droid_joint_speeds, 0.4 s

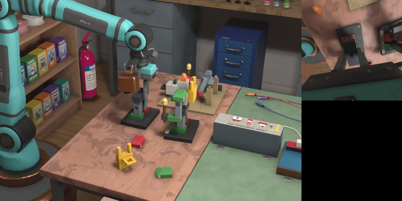R joints 20 -1 104 0 76 94, 607 -202 108, 0 0 -100, 91 -42 0, 33. Camera 607 -1789 937, 2 88 -48, 100 -3 0

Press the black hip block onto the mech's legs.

[0.00, 0.02, 0.05, 0.00, -0.07, 0.00, 0.79]
